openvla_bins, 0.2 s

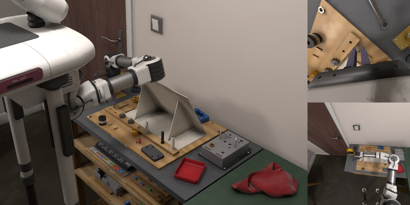R -197 -7 1940, -1 87 50, -8 -50 86, 13. Base. Camera 1018, 0 -87 -50

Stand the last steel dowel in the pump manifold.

128 128 128 128 128 128 0 128 128 128
